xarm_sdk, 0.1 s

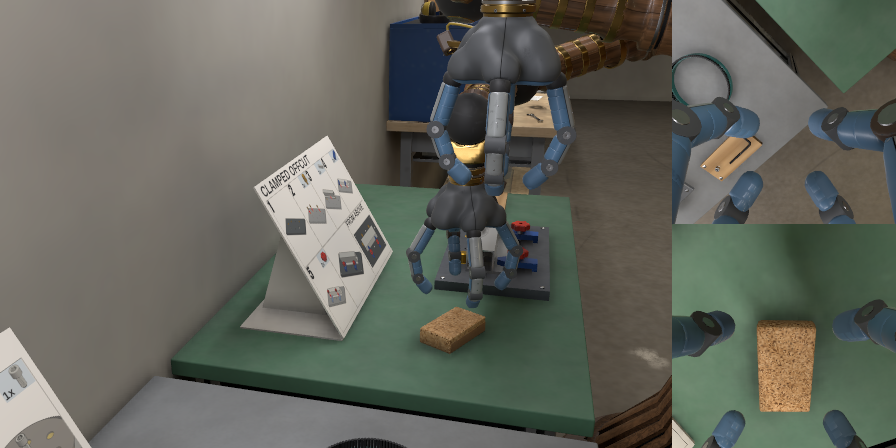R 498 400 913, -2 -2 -100, -33 94 -1, 107, tips 0 -64 179, 64 0 179, 0 63 179, -63 0 179. L 439 680 1183, 0 0 -100, 0 -100 0, 60, tips 0 40 179, 40 0 179, 0 -40 179, -39 0 179. Base. Camera 395 1501 1397, 27 -91 -33, -96 -28 -1
right.set_servo_cartesian([498.4, 399.5, 912.9, -179.5, -1.2, -160.6])
right.set_gripper_position(468)
right.move_thumb(0.0, -64.0, 178.5)
right.move_index(63.6, -0.1, 178.9)
right.move_middle(0.3, 63.1, 178.5)
right.move_ring(-63.2, 0.1, 178.5)
left.set_servo_cartesian([438.8, 680.0, 1183.0, -179.9, -0.1, 0.0])
left.set_gripper_position(261)
left.move_thumb(0.0, 40.0, 178.9)
left.move_index(39.7, 0.0, 178.6)
left.move_middle(-0.1, -39.5, 178.6)
left.move_ring(-39.3, 0.0, 178.7)
base.move(0.0, 0.0, 0.0)

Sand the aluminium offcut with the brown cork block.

right.set_servo_cartesian([507.9, 426.5, 906.6, -180.2, 0.0, -161.5])
right.set_gripper_position(469)
right.move_thumb(0.0, -64.1, 178.5)
right.move_index(63.3, -0.2, 178.8)
right.move_middle(0.5, 63.5, 178.5)
right.move_ring(-63.5, 0.0, 178.6)
left.set_servo_cartesian([438.8, 679.9, 1183.2, -180.0, -0.1, 0.0])
left.set_gripper_position(259)
left.move_thumb(0.0, 39.9, 178.9)
left.move_index(40.1, 0.0, 178.8)
left.move_middle(0.0, -39.9, 178.7)
left.move_ring(-40.2, 0.0, 178.7)
base.move(0.1, 0.1, 0.0)
